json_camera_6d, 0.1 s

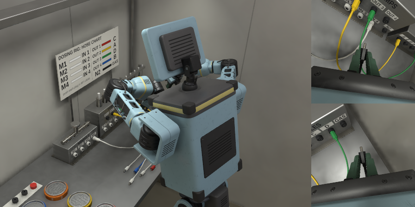R 91 -120 2300, -32 50 81, 74 -39 54, 15. L -87 30 2005, -44 55 71, 28 -67 69, 15. Base. Camera 1218, 4 -86 -51
{"right": {"position": [0.091, -0.120, 2.300], "rotation": [-0.586, -0.773, 0.243, 0.745, -0.395, 0.538], "gripper": 0.015}, "left": {"position": [-0.087, 0.030, 2.005], "rotation": [-0.855, -0.499, -0.143, 0.276, -0.671, 0.688], "gripper": 0.015}, "base": [0.000, 0.000, 0.000]}

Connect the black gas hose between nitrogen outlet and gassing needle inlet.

{"right": {"position": [0.078, -0.123, 2.309], "rotation": [-0.612, -0.759, 0.222, 0.720, -0.419, 0.553], "gripper": 0.000}, "left": {"position": [-0.085, 0.001, 2.050], "rotation": [-0.855, -0.508, -0.109, 0.352, -0.721, 0.597], "gripper": 0.000}, "base": [0.000, 0.000, 0.000]}
